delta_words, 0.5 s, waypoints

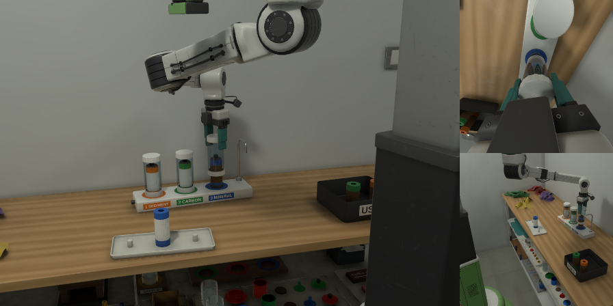R -55 420 1531, 0 100 1, -66 0 75, 58. Base. Camera 613, 0 28 96, 100 2 0

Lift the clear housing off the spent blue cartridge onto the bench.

R right 5 up 85 near 14 cw 19 close 9 B500500500
